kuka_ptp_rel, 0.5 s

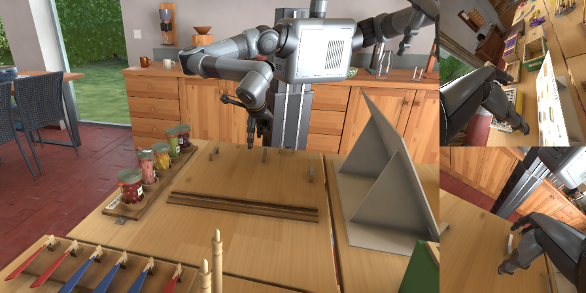R joints -11 77 2 126 111 -99 -100, 315 -336 85, 0 -1 -100, -71 71 -1, 57, tips 17 -4 124, 28 96 125, 6 44 74, -13 40 67. L joints 102 41 -63 79 -108 89 -121, 589 -44 384, 0 0 -100, -100 0 0, 96, tips 17 13 122, 29 -106 123, 6 -107 125, -18 -107 121. Torso joints 661. Base. Camera 1136 -673 458, -88 22 -41, 25 97 0

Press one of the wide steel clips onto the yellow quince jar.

R: PTP_REL {A1 6.70, A2 -3.84, A3 -11.65, A4 3.55, A5 -6.21, A6 -0.07, A7 -0.79}
R: GRIP(57.3)
